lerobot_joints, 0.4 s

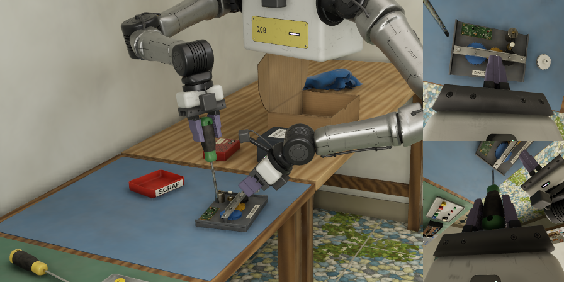R joints 79 -3 -87 76 -99 80 2, 495 164 224, -1 19 -98, -97 23 5, 33. L joints 21 59 -57 118 -119 33 -15, 400 190 73, 34 -65 -68, -88 -48 1, 0. Torso joints 390. Base. Camera 1454 1329 707, -61 -73 -31, -76 65 -5
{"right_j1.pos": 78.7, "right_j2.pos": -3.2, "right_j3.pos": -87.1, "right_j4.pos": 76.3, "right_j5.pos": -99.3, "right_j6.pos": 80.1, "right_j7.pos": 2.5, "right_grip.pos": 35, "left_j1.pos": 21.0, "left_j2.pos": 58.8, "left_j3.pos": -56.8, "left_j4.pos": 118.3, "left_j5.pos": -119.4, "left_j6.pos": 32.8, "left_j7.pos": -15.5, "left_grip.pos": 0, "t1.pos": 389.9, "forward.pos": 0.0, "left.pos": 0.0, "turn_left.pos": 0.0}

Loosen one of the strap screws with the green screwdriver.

{"right_j1.pos": 80.8, "right_j2.pos": -11.9, "right_j3.pos": -89.8, "right_j4.pos": 68.4, "right_j5.pos": -99.0, "right_j6.pos": 87.1, "right_j7.pos": 14.3, "right_grip.pos": 0, "left_j1.pos": 19.4, "left_j2.pos": 58.5, "left_j3.pos": -55.9, "left_j4.pos": 119.5, "left_j5.pos": -125.0, "left_j6.pos": 35.3, "left_j7.pos": -10.9, "left_grip.pos": 0, "t1.pos": 389.9, "forward.pos": 0.0, "left.pos": 0.0, "turn_left.pos": 0.0}
